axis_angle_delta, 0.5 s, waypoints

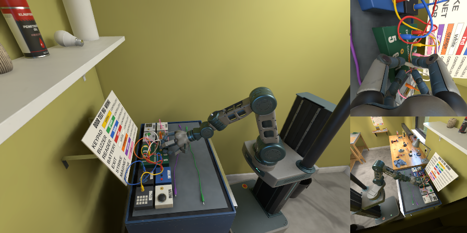R 685 -97 1031, 84 -25 -49, 13 -77 62, 29, tips 0 -25 158, 24 0 157, 0 24 157, -25 0 157. Base. Camera 771 561 1676, -19 -81 -55, -97 23 -1

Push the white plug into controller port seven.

position: 0.5 -0.1 0.9; rotation: 0.29 0.96 0.00 12.5; gripper: 3.0; thumb: 0.0 0.0 0.0; index: 0.0 0.0 0.0; ring: 0.0 0.0 0.0
base: 0.0 0.0 0.0
